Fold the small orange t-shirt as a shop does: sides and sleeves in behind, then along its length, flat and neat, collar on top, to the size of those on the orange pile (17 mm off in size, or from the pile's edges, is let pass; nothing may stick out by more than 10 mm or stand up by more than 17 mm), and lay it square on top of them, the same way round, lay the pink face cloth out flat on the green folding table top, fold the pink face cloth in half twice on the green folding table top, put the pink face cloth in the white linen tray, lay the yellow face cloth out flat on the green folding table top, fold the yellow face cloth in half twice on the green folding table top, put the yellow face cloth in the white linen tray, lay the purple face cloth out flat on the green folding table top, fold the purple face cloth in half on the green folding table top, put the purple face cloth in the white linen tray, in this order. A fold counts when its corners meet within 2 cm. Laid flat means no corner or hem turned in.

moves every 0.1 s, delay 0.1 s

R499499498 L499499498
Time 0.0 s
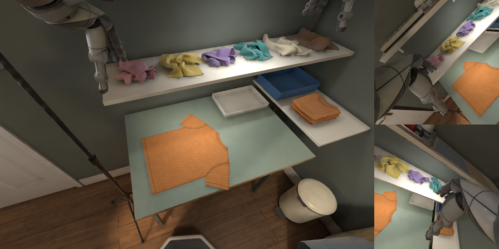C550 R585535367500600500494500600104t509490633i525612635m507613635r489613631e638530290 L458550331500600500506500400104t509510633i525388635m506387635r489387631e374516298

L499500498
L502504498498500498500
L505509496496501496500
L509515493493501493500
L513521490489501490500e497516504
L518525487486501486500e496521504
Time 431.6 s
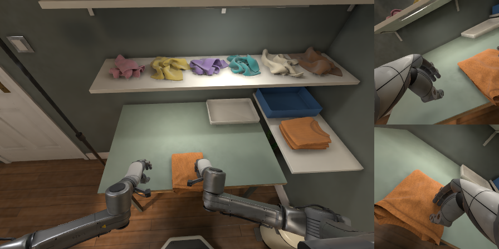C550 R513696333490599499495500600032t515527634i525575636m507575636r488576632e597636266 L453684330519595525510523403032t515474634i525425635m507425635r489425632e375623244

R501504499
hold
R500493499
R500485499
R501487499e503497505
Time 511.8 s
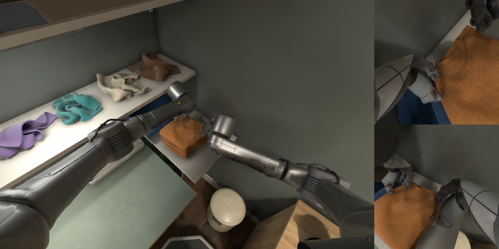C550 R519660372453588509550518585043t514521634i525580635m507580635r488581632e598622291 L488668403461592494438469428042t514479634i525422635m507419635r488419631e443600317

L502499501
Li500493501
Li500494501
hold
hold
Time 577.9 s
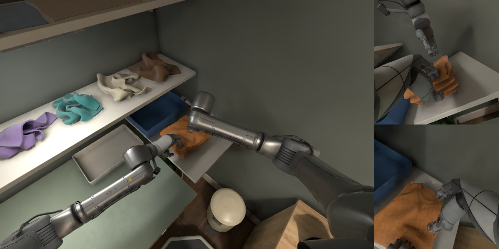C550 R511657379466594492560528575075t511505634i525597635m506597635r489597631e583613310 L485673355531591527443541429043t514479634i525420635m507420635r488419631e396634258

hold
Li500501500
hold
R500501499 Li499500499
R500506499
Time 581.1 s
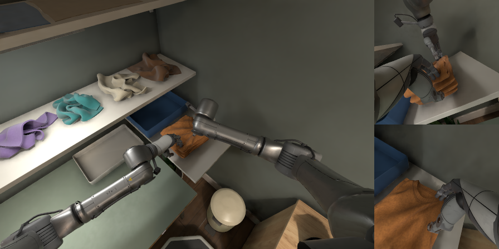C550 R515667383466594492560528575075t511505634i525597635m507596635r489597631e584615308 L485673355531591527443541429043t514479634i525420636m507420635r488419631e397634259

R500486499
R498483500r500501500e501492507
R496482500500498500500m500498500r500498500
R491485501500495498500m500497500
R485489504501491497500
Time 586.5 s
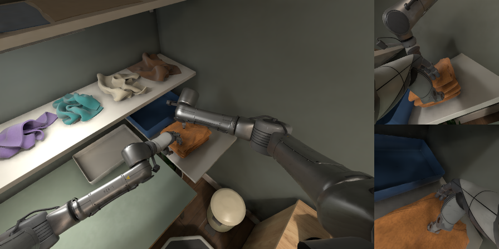C550 R496668398488597481518521596076t511505634i525597635m507597635r489597631e563602323 L485667355531591527443541429042t514479634i525421635m507420635r488419631e394632261

R502500499 L488498510504499504500
L482499515506498504500
Ri500502500 L479499518507498505500
L477500519508498506500
L479499518507498505500
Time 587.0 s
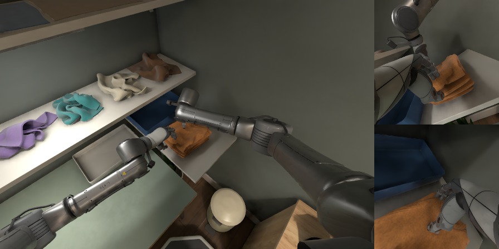C550 R496668398488597481518521596076t511505634i525597635m507597635r489597631e564602323 L476665362524590535441543431043t514479634i525420635m507420635r488419631e392631262

Ri500501500 L482499515506498505500
L488501511505499504500
L494506505
Rm499502501 L498511502
L500515500
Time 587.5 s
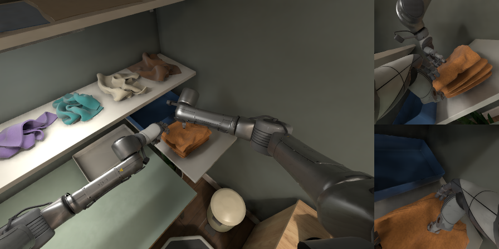C550 R496668398488597481518521596075t511505634i525597635m507597635r489597631e564602322 L468667370517588544440545434043t514479634i525420635m507420635r488419631e392630262

L501516499
L501512499
L501507499
Li500501500
Ri500501500
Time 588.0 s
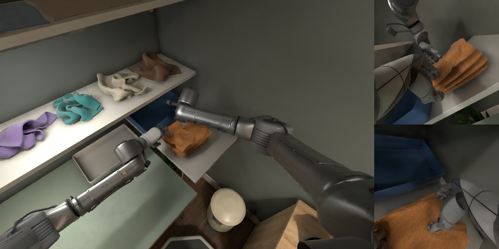C550 R496668398488598481518521596075t511505634i525597635m506597636r489597631e564602322 L467673370517588544440545434043t514479634i525419635m507420635r488419631e394632260

Rm500503500 Li500502500
Lm499500500
hold
Ri501500501 Li500503500
Rm500502500 L500497499
L500491500
Ri500501500 L501486500
Ri500501499 L501483499
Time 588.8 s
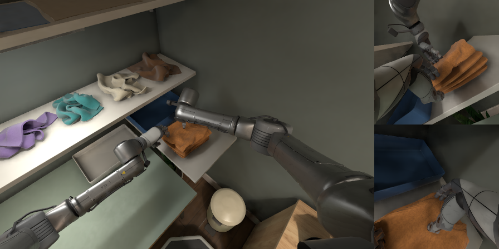C550 R496668398488598481518521596075t511505634i525596636m507597635r489597631e564602323 L467672370517588544440545434043t514479634i525420636m506419635r488419631e394632261

L504485496i500499500
L511490490m501500500
Ri500501500 L517494485
L520496482
L518499484
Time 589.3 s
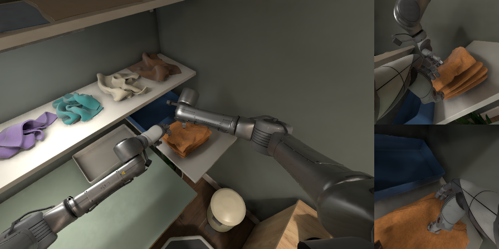C550 R496668398488598481518521596075t511505634i525596635m507596635r489597631e564602322 L470666368517588544440545434043t514479634i525420636m506419635r488419631e394632259

L512503489
L505509495
Rm500502500 L502518498
Ri499500500 L501520499
L500514499
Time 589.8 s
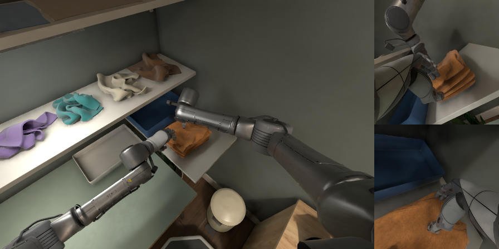C550 R496668398488597481518521596075t511505634i525597635m507597635r489597631e564602323 L476670362517588544440545434043t514479634i525420636m507419635r488419631e399636255

L501507499
hold
hold
Lm499501500
Ri500501500
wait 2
L500495500
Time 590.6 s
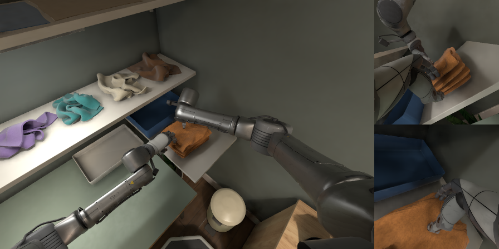C550 R496668398488598481518521596075t511505634i525597635m507597635r489597631e563602323 L477674362517588544440545434043t514479634i525420636m506419635r488419631e401637254

L500489500
L501484499
L501481499
L501483499m501500500
L502487499
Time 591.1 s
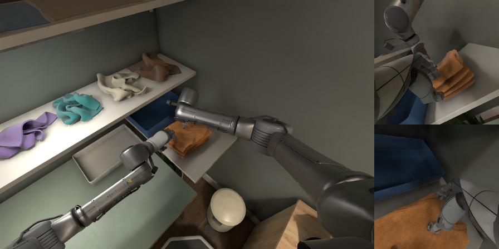C550 R496668398488598481518521596075t511505634i525597635m507597635r489597631e564602322 L476668362517588544440545434043t514479634i525420636m506420635r488419631e398636255

L507490496498501499500
Rm499502500 L512492493496501497500
Ri501500500 L517493491495502496500
L520494489494502496500
Rm500502501 L520494489493502495500
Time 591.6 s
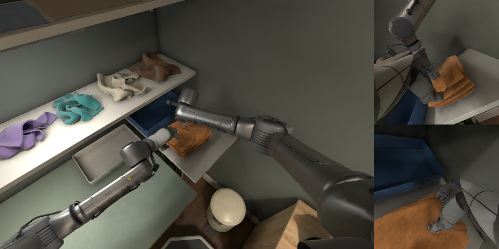C550 R496668398488598481518521596075t511505634i525597635m506597635r489597631e564602322 L480663360520589540440544433043t514479634i525420636m507420635r488419631e397635258

L519496489493502495500
L516497490495502497500
Ri500501500 L512498492497501498500
Rm500501500 L507504495
L502511496
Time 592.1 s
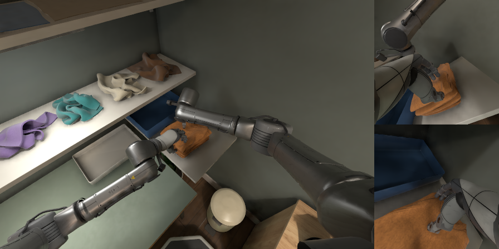C550 R496668398488598481518521596075t511505634i525596635m506597636r489597631e563602322 L490661354528591529441541430043t514479634i525420636m507420635r488419631e399635260

Ri499500500 L500516496
L499518495
L498516495
Ri500501500 L497512495
L497509495
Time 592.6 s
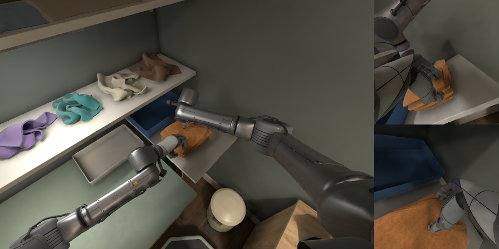C550 R496668398488598481518521596075t511505634i525596635m506597635r489597631e563602322 L490669352529591529441541430043t514479634i525420636m507420635r488419631e401637256

L497507496
hold
L500501499m499501500
L500501499499500500500
Rm501501500
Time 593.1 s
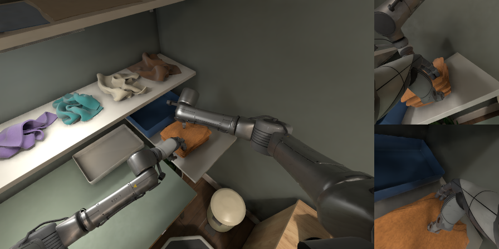C550 R496668398488598481518521596075t511505634i525596635m506597635r489597631e563602323 L489673351529591529441541430044t514479634i525419636m507419635r488419631e401638254

hold
Li500503500
R501499499t500502500i500499500m500499500r500498500 L500499499m500502500
R500494498t501505500i500495500m500495500r500495500 L500494499i500503499
R500487498t501508500i500491500m500491500r500492500 L500487499
R501481497t502510500i500489500m500489500r500490500 L499481498m500502499
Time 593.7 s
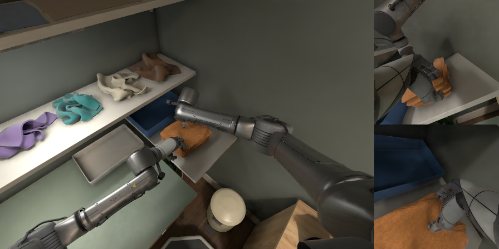C550 R496666398488597481518521596069t512508634i525593635m507593635r489594631e564602322 L489671350529591529442541430042t514479634i525421635m506420636r488419631e400637254

R503479496t502511500i500489500m500489500r500489500 L498479497i500499500m500500499e490492509
R507481493501498500500t502510500i500490500m500490500r500489500 L496480496500500501500m500499500
R512485492503495499500t502509500i500495500m500495500r500494500e521494500 L494483497499500502500
R519488489504493499500t500502500i500495500m500495500r500495500 L492485497498499503500
R523490487505491500500t500502500i500496500m500496500r500496500 L491486498498499504500
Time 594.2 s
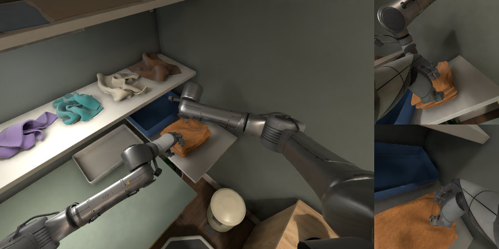C550 R500657395490598484514517597039t514524634i525579635m507579635r489579631e571599323 L486661349527592528441539429042t514479634i525420635m506420635r488419631e395634257

R525492485506490500500t500502500 L489487498498499505500
R526492484507490500500m500499500 L488488498497498505500
R524493484507491500500t500508499i500496499m500498499 L489489498497498504500
R522494484506491500500t500501500i500499500m499500500 L489490499497499503500
R521495484506492500500t500502500i500499500m500499500 L489490499496498503500
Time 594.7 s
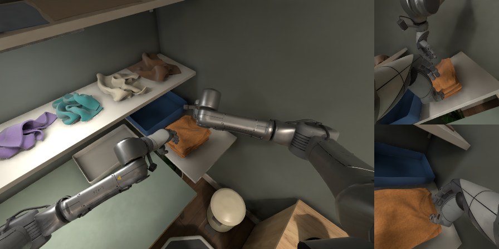C550 R513653388493600495496504600029t515528634i525573635m507574635r489575631e591600317 L480655348519595524440531426043t514479634i525420635m506420635r488419631e390630261

R520496485507493501500t500498501i500502501m500501501e530498484 L490490499496498503500
R518497486507493502500 L491492499497498503500
R517497487507494502500i500501500 L492493500497498503500
R514498489505495501500 L493495500497498502500
R509499492503497501500 L495496499498499501500
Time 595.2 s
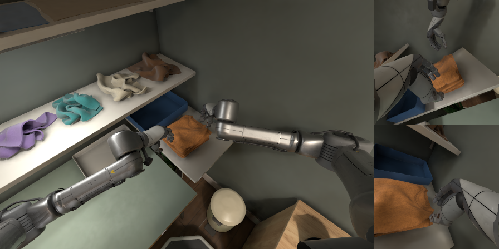C550 R523651381491599508484491598032t515527634i525575636m507575636r489575631e607600307 L474651349513597518442523422043t514479634i525420635m506420635r488419631e386625265

R504499496502498501500 L497498499499499501500
hold
L500499499500500500500
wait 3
R499499498
hold
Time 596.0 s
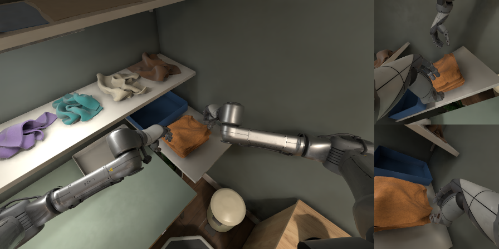C550 R524651380490599510481489598032t515527634i525575635m507575636r489575631e611600304 L473651349512598517443521421043t514479634i525420635m506420635r488419631e385624266

hold
R499499499
hold
hold
R501499498500496500500t500497500i500503500m500502500r500503500 L500500502501501499500t499503500i500496501m500496500r500496500
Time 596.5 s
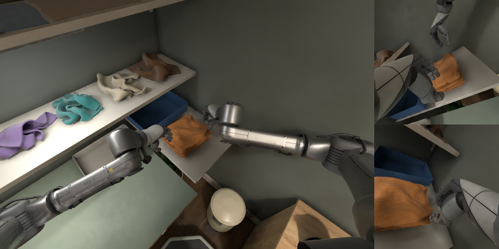C550 R524651380490599510481489598032t515527634i525575635m507575636r489575631e611600304 L473651349512598517443521421043t514479634i525420635m506420635r488419631e385624266

R502499497501490500500t499494500i500506500m500506500r500506500 L500500505501501497500t499507500i500492501m500493500r500493500
R503500497501485500500t499491500i500509500m500509500r500509500 L500501508502502496500t498510500i500490500m500490500r500490500
R503501497500483501500t499492500i500508500m500508500r500508500 L500502510503502495500t498511500i500490500m500490500r500490500
R502502497500483501500 L500502511503502494500t499509500i500491500m500491500r500491500
R502502497501483501500 L500503511502502495500
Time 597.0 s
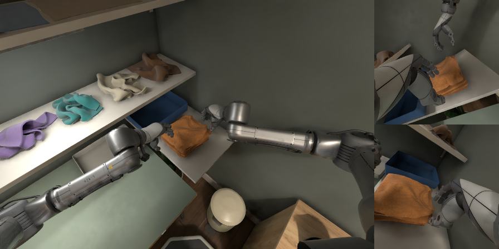C550 R525651379488599508462488592049t513518634i525584635m507584636r489584631e615595304 L473651352518596519442526423063t512489634i525409636m506409635r488409631e384624266

R502502497501484501500 L500504511502502496500
R502503497500486501500 L500505511502502496500
R501503498500488501500 L500505510502502496500
R501504498500490500500 L500506509502501497500
R500505498500492500500e499485509 L500507509502501497500
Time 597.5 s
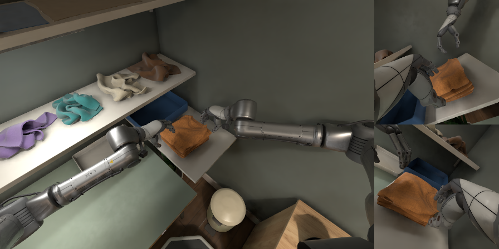C550 R525654378485599505436486576053t513516634i525585635m507586636r489586631e619587305 L474654360527594522441534427074t511494634i525404636m506404635r488403631e384623267

R500505497500493501500e498489508 L500507509
R500505498500495500500 L500507509
R500507498 L501508509500500499500
R498509498500499500500 L501511510
R498513498 L501513510
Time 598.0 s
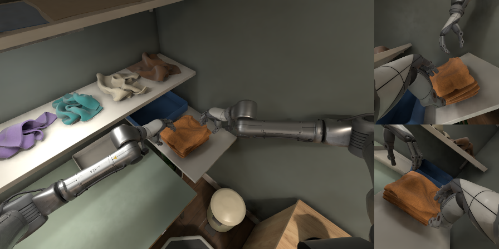C550 R525657377484599504430486570053t513516634i525586635m507586636r489586631e619583308 L475659365530593522442537428074t511494634i525404636m506404635r488403631e386623270

R498516499 L501515508
R498517499 L501517506
R499517498 L500518502
R501516498 L499518499
R501513497 L500516498501500500500
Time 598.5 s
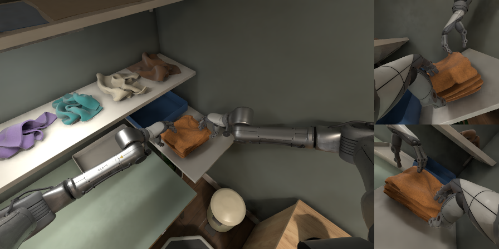C550 R525667377484599503429486569053t513516634i525586635m507586636r489586631e616589307 L475669369530593522442537427074t511494634i525404636m506404635r488403631e390625271

R502510496 L500513499
R504507496 L500510499
R504505495 L500507499
R503503496 L500504499
hold
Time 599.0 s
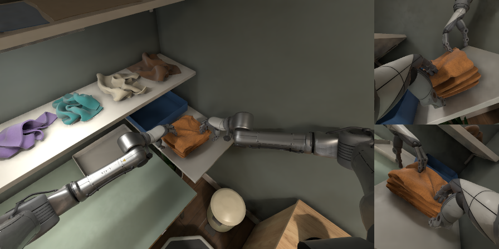C550 R526671376484599504429486569054t513516634i525586635m507586636r489586631e616593305 L475674369531592524442538428075t511494634i525403636m506402635r488403631e392627270

Rm500498499
Ri500498500
Lm500503501
Li499501500
L500501499i499501499
R500495499i499498500m499498500 L499495499
R500488499i499497500 L499488499m500503500
R500483499m500498500 L500481499
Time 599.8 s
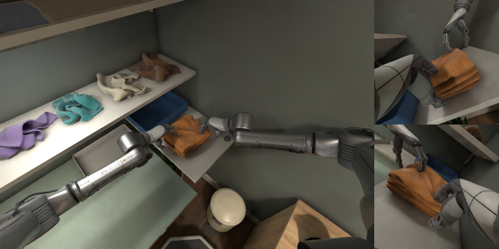C550 R526671376484599504429486569054t513516634i525586636m506586635r489586631e616593305 L475673369531592524442538428074t511494634i524404635m506403636r488403631e392627270

R499481497i501500500m501500500 L500478498
R497485494i501501500 L501483493i501500501m500499500
R494490490 L503491486
R488494484i500501500 L505495477
R485496480 L506496471m500499500
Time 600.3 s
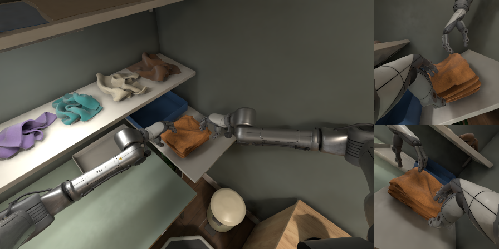C550 R525663373484599504429486569053t513516634i525585636m507585635r489586631e619589304 L476665366530592523442537428074t511494634i525404636m506404636r488403631e389626269

R486497481 L505496472
R489498485 L504499477
R494506491 L502507485
R498513496 L500515492
R500517498 L500519497
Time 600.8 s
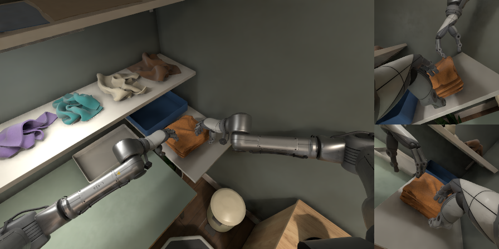C550 R519662366484599504429486569053t513516634i525585636m507585635r489586631e618595302 L478664355530592523442537428074t511494634i525404636m506404636r488403631e389630259

R501517498 L500519498
R501513498 L499515498
R501509497 L499510497
L499505498
Rm499500501
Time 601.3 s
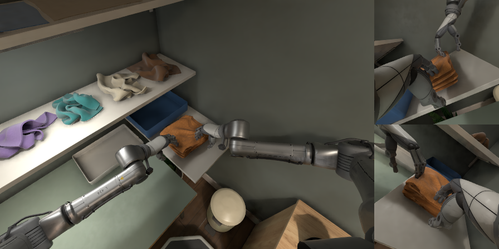C550 R519671365484599504429486569054t513516634i525586636m507586635r489586631e616600300 L478674353530592523442537428074t511494634i525404636m506404636r488403631e391632257

hold
R501501499 Li499500500
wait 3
Ri499499500 Li500500499
Lm500501499
Rr499500500 L499500500
hold
Rm500499500 Li500500501
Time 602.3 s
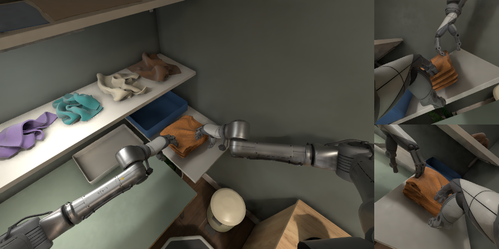C550 R520671365484599504429485569054t513516634i524586636m506586636r489586631e616600299 L477675354531592523442537428074t511494634i524404635m506404635r488403631e391632257

Rr500499500
Ri501499500 Lm500500501
L500499499
R500496499 L500493499
R500491499e502490506 L500487499
R500486499 L500482499
R500482498 L500480499
